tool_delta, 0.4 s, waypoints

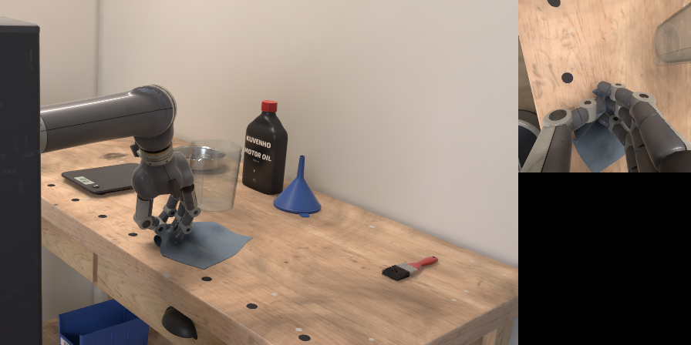R -137 487 1253, 12 91 40, 80 -33 50, 0, tips 0 -13 174, 30 -3 175, 0 9 181, -30 -2 175. Camera 1397, 2 28 96, 100 -9 0

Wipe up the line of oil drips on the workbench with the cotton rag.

R522496505501502499500t500507497i500500500m500487495r500500500
